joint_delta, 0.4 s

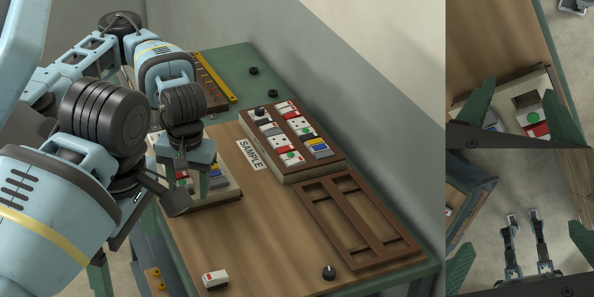R joints 144 18 -71 89 -64 115 -99, 428 -62 359, 0 0 -100, 0 -100 0, 110. L joints 117 93 -87 140 -89 91 -39, 311 380 75, -1 0 -100, -100 -6 1, 56. Torso joints 387. Base. Camera 726 -528 934, -28 75 -60, 94 34 -2

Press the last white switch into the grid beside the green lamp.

L482402521477499506263500 B500500500
